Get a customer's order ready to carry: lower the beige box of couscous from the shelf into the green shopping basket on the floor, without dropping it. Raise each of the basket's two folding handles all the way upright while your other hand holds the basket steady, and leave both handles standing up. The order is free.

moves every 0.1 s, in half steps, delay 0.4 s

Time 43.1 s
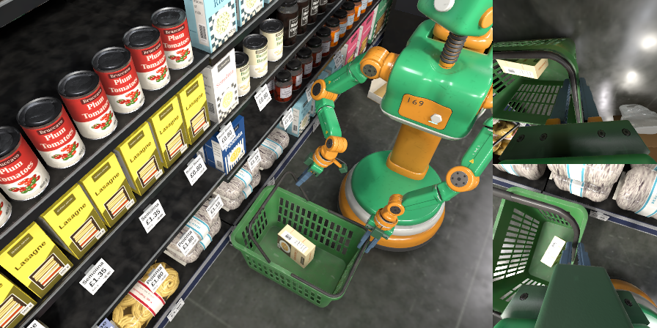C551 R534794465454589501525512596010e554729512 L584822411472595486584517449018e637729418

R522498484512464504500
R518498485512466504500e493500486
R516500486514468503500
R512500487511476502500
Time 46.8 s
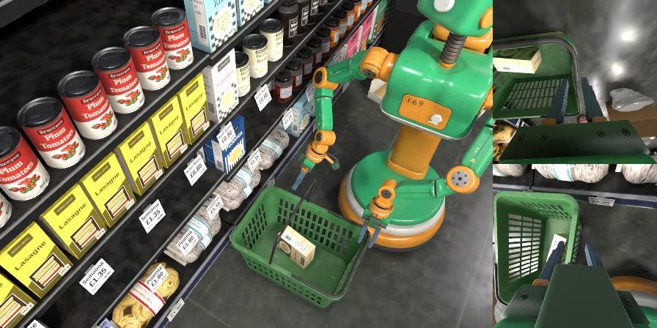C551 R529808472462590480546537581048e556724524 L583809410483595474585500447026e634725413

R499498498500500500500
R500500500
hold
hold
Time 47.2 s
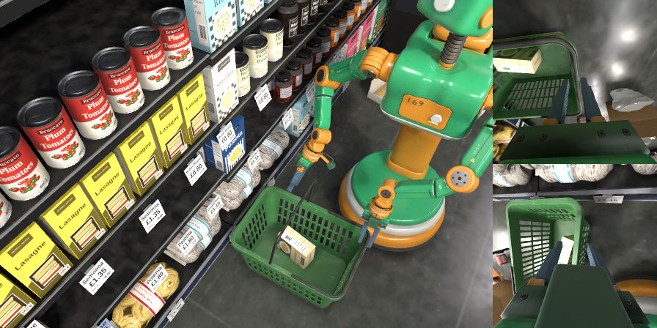C551 R527809471461588473547544576050e558724525 L583809410484595474585500447023e634725413

hold
R496520495
R493540492500498500500
R490546489
R487542488500498500496
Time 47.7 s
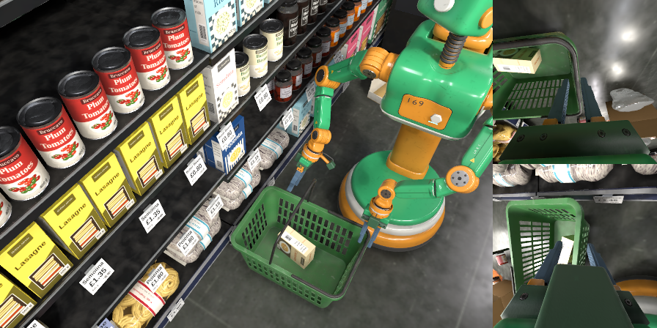C551 R527809471461588474548544576050e558724525 L583809410484595474585500447023e634725413

R485536488
R488530491500500500496
R493516494
R499504498500500500496
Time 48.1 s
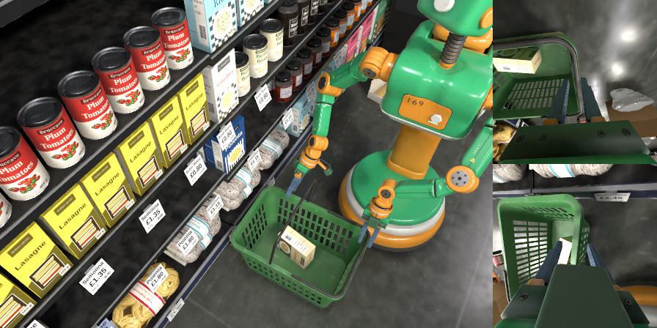C551 R525818468462588473547544577046e559730518 L583809410484595474585500447023e634725413

hold
R500498500500500500496
hold
R500498500500500500496
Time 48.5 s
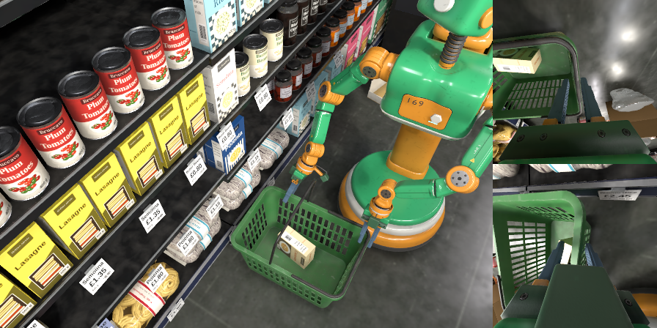C551 R523823467462588473547544577038e560732514 L583809410484595474585500447023e634725413

hold
R500500500501500502496
hold
R502498499498500501496
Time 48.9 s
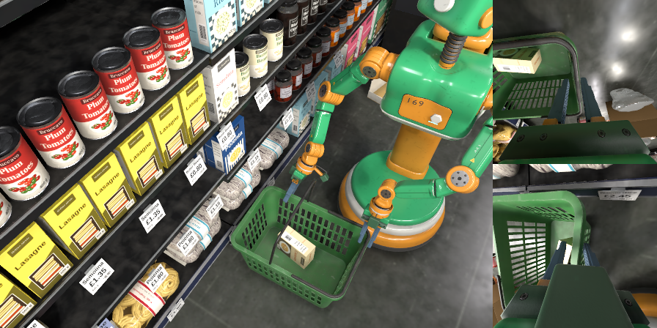C551 R523823467462588473547544577030e560732514 L583809410484595474585500447023e634725413

hold
R499498498500500500496
L502500499498500501494
R501498497500500500496 L504508499
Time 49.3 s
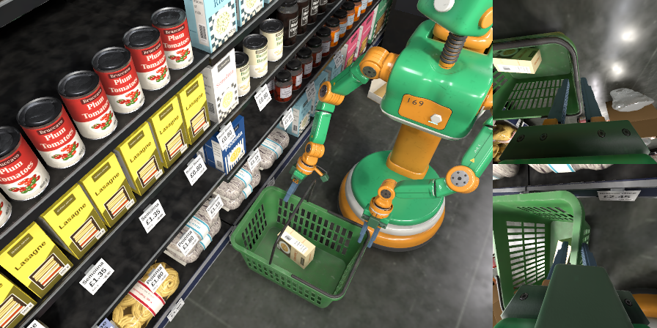C551 R523823467462588473547544577023e560732514 L583809410484595474585500447023e634725413

L504518499500498500496
R501498497498500501496 L503520497
L501518497
L500518500
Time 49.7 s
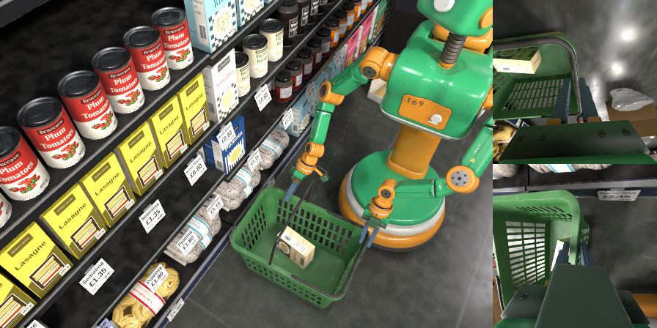C551 R523823467462589473547543577021e560732514 L584810410484595473585500447017e634725414

L501518502
L500518500
L500516500
L500510500501500502496
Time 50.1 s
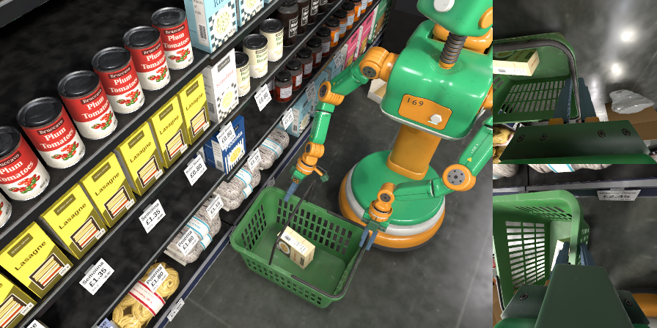C551 R523823467462589473547543577021e560732514 L584814409484595474585500448013e633726417

hold
L502510499500498500500
hold
L500510500500500500500
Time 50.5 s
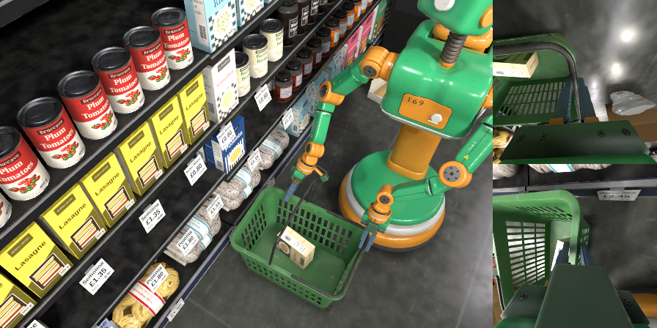C551 R523823467462588473547544577021e560732513 L584816409484595473585500448012e632727419

hold
hold
L502496499
L503480501501502502497
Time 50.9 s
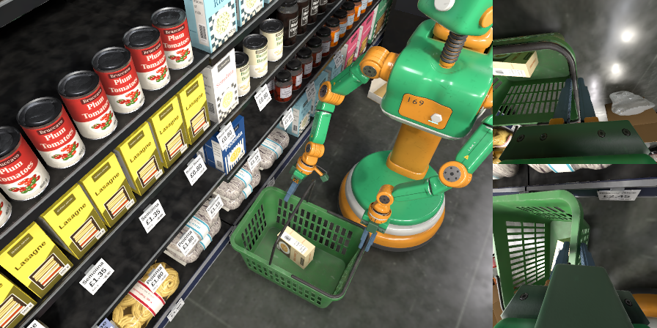C551 R523823467462588473547544577021e560732514 L584816409484595473586500449010e632727419

L501462502
R500498500 L501452502503500503500
L496444506507500508500
L490436508509502514500
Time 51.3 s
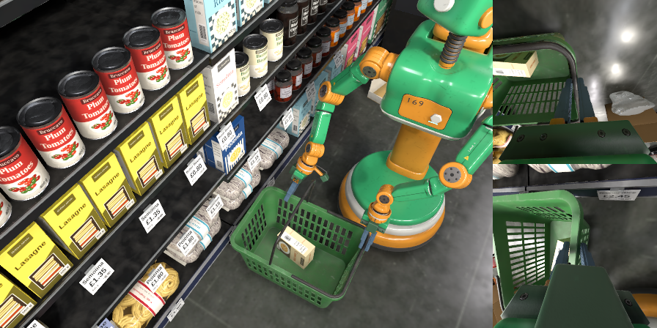C551 R523823467462588473547544577021e560732514 L584815409484595473586500448010e633727417

L480428514511502517500
L471424519511500519500
L460428525512502521500
R500496500 L452434531512502521500
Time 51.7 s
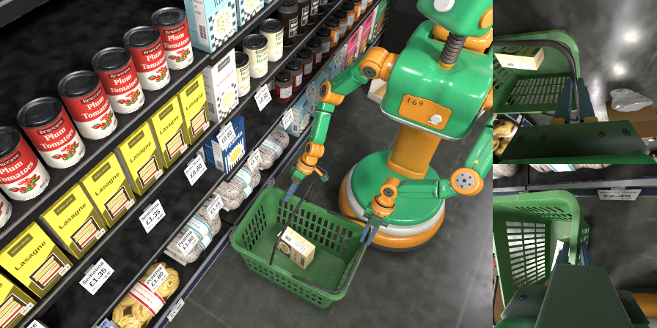C551 R523823467462588473546544577021e560732514 L582803410478595477585507449011e637722408

L441440537512502521500
L434448541513502523497
L427460546513502523500
L426470548512502521497
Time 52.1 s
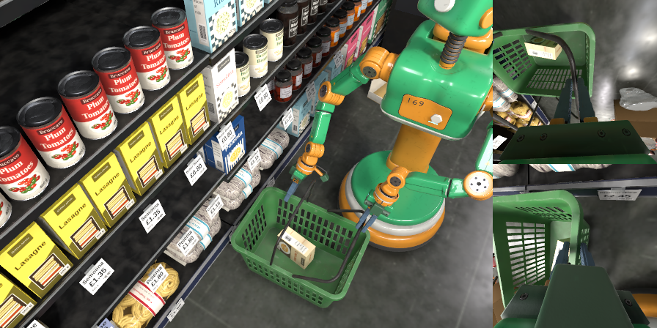C551 R523823467462588473546543577021e560732514 L574787415465592485584523451010e639717403

L424478549512502521500
L426484548515504522500
L439492542511504519500
L457496533507504514504
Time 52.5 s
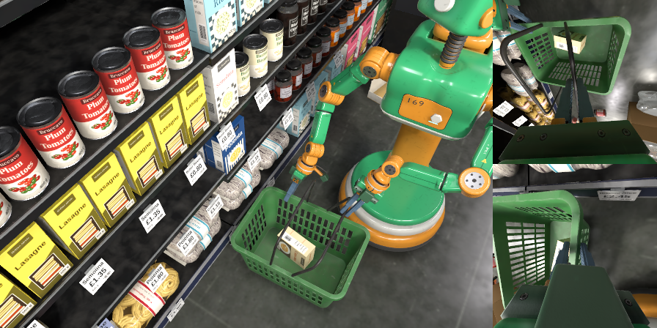C551 R523823467462588473546543577021e560732514 L559777424452587492579540454008e633716406

L477498519505502509500
L493498511
hold
hold
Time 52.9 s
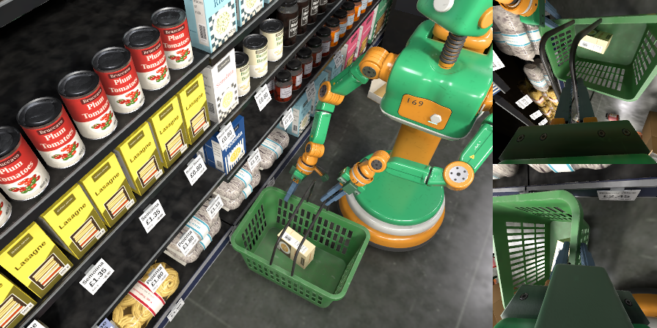C551 R523823467462588473547543577021e560732514 L546775432442581498574552456010e627718413

hold
hold
R499496498498500501535 L502498506501502502519
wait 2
L500500500503502501500
L500500500
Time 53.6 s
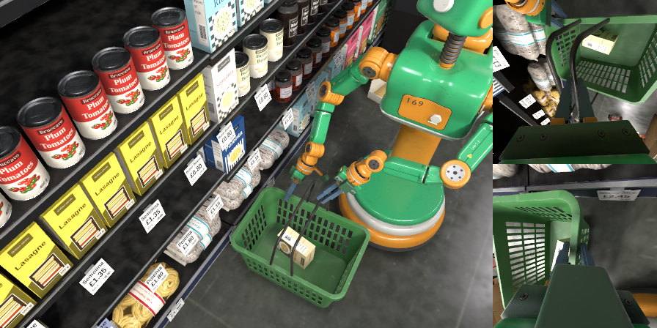C551 R523823467462588473547543577021e560732514 L545775432441580499573553457009e626718413

hold
R508488505e493490511 L509488501
R517464513 L523470500
R530444517 L539458496
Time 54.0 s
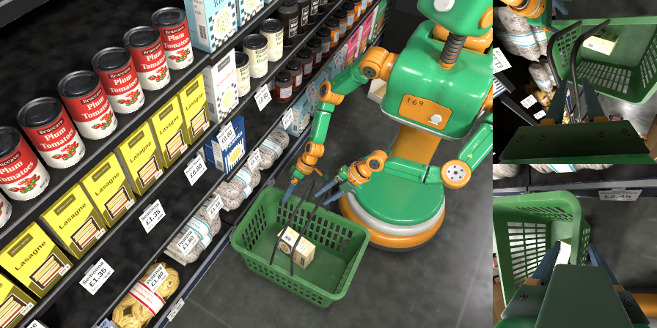C551 R523822467462588473546544577056e560732514 L545775433440580500572554457028e627718413

R540434522 L553454493
R544442520 L563462485
R540458515 L570474476
R529476509 L566486476501500497512
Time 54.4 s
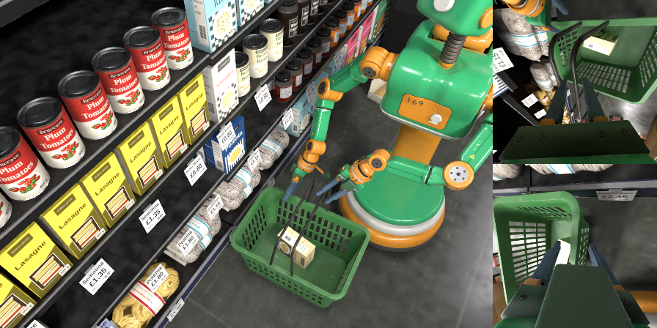C551 R525817469462588473547544577056e559727521 L548771433440580500572554457028e630717409

L548492480
L527496488
R502500499 L513498495
hold
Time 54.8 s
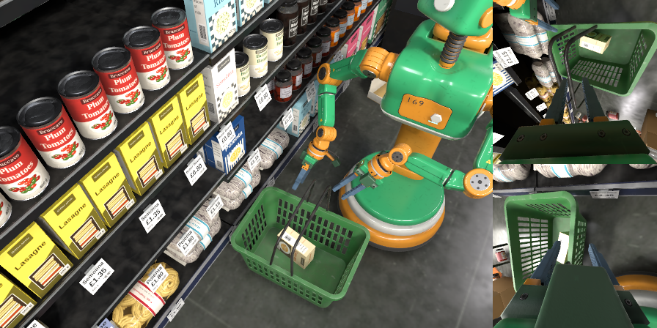C551 R534806473462588473547544577056e560722529 L562763429439579500572555456028e641715400

hold
hold
hold
hold
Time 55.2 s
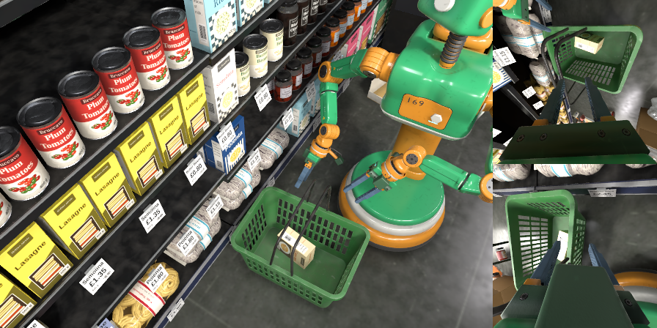C551 R535806473462588473547544577056e561722529 L567762427440580500572554457040e645714399

hold
hold
L502500499
hold
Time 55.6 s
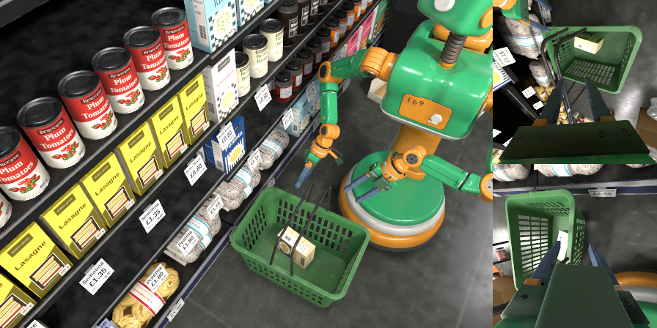C551 R535806473462588473547544577056e561722529 L567762427440580500572554457040e645714399

hold
L503500501
hold
hold
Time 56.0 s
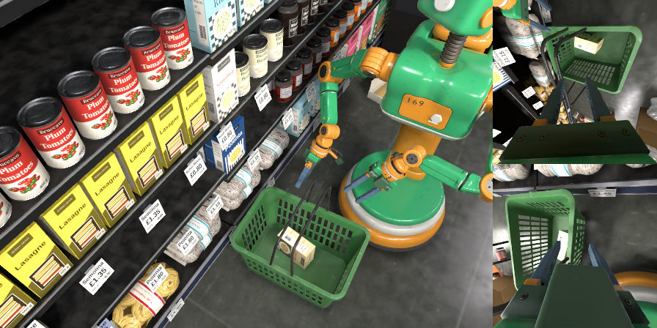C551 R535806473462588473547544577056e561722529 L567762427440580500572554457040e645714399

done
